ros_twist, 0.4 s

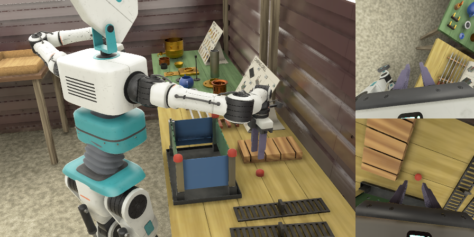R 402 -458 100, -1 3 -100, -57 -82 -2, 50. L 406 341 273, 24 0 -97, 95 -20 24, 34. Base. Camera -834 -1138 920, 68 60 -43, 64 -76 -6

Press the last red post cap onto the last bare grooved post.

right_twist: {linear: {x: -0.006, y: -0.031, z: -0.091}, angular: {x: -0.04, y: -0.01, z: -0.34}}
right_gripper: {position: 0.050}
left_twist: {linear: {x: 0.000, y: 0.000, z: 0.000}, angular: {x: 0.00, y: 0.00, z: 0.00}}
left_gripper: {position: 0.034}
cmd_vel: {linear: {x: 0.000, y: 0.000}, angular: {z: 0.000}}
